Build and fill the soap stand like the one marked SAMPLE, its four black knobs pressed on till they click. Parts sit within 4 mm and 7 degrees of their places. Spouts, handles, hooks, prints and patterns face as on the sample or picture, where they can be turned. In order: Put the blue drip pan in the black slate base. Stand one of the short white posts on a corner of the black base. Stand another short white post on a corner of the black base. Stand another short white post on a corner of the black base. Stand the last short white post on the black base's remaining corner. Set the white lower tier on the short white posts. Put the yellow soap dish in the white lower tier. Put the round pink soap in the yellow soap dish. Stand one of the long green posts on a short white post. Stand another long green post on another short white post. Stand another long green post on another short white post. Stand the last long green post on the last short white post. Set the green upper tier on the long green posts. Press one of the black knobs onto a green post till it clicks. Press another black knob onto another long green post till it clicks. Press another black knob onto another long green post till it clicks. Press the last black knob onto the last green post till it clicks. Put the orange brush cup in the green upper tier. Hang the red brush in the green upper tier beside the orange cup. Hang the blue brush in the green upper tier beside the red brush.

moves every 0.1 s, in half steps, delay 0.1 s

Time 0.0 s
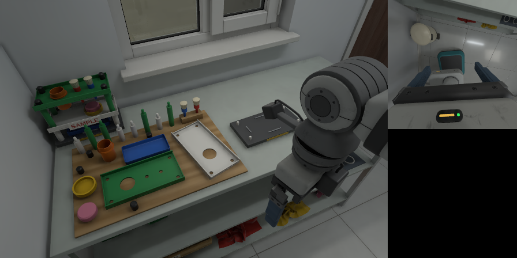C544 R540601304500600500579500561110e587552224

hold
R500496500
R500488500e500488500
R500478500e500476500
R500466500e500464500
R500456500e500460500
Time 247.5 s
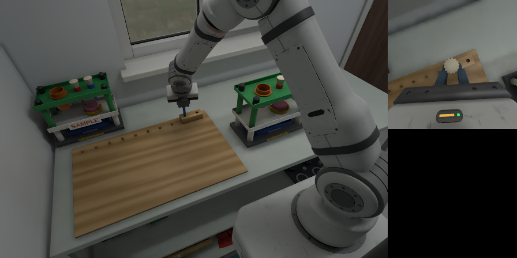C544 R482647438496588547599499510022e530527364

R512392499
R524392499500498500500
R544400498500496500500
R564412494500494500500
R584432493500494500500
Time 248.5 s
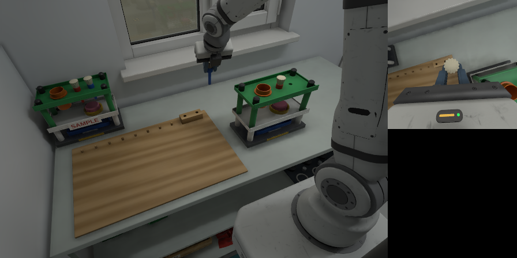C544 R511607436491588547598500519022e559507341

R608470492500492498500
R608470492500492500500
R610470492500492500500
R608470492500490498500
R608470494502490498500
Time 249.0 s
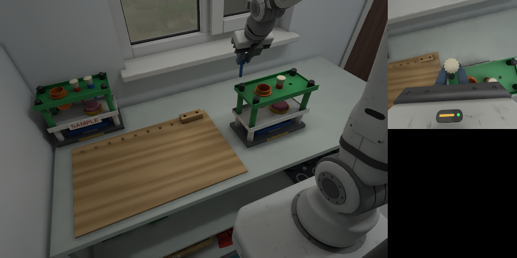C544 R539599435487588546597501526022e571503329

R608470494502492498500
R610472492500492500500
R608476492500492498500
R606494492500490498500
R596516493500492498500
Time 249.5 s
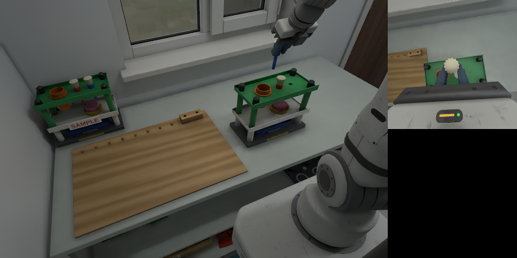C544 R566592433484588546594500533022e575503322

R568546496500494500500
R538564498
R514558499
R504538498
R500516498
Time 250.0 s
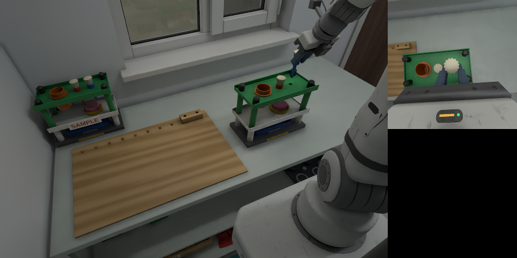C544 R582602433482587545593500537022e577503328

hold
R500500500
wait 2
R500502500
R500506500
R500510500
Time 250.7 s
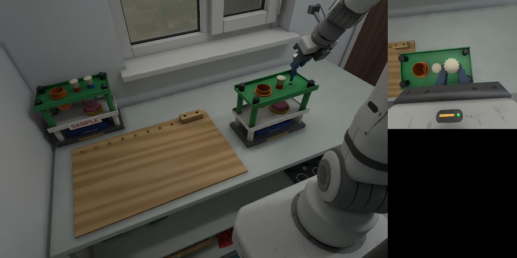C544 R582605433482588545593500537022e577503329

R500512500498500500500
R500512500
R500512502
R500512500
R500512500
